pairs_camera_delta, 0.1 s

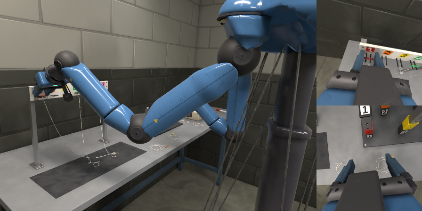R 55 94 1237, -47 76 44, 52 -16 84, 94. L -450 -51 808, -70 40 59, 59 -15 80, 31. Base. Camera 469, 5 -97 -22

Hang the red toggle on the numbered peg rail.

R: position x=+0 y=+0 z=+0 | L: position x=+0 y=+0 z=+0 rotation rx=-0.2 ry=+0.0 rz=-0.1 grip=+11 | base forward=+0 left=+0 turn_left=+0.0
